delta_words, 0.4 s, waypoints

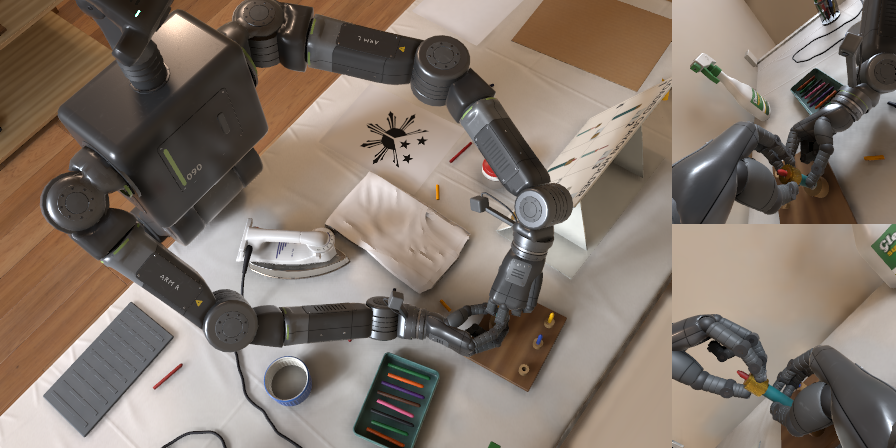R 142 1189 457, 91 0 42, 42 0 -91, 11, tips 16 33 124, 24 58 125, 6 59 125, -10 42 56, -22 42 51. L 145 1140 459, 0 100 -1, 45 1 89, 16, tips 14 -29 125, 24 -60 125, 6 -59 125, -10 -43 56, -22 -41 51. Base. Camera 1270, -12 86 49, 99 14 0

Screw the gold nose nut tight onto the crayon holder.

R down 1 tipaway 1 close 11t502519493i498491497m500492496r500500500l501500500 L right 1 near 1 cw 14 close 14t500492498i499506498m500505498r500500500l501500501 B500500500
